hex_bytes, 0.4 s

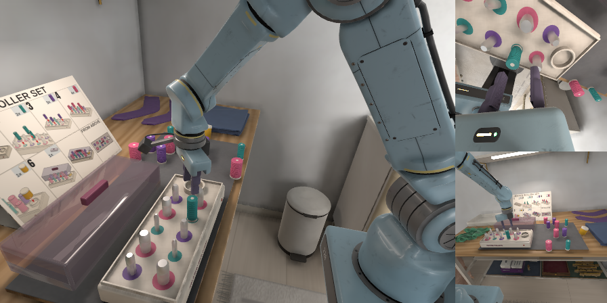R -66 363 503, -3 100 -1, -44 0 90, 42. Base. Camera 523, 4 50 87, 100 -7 0

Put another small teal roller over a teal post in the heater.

72EC5B85A7CA9D0A766C5800800800
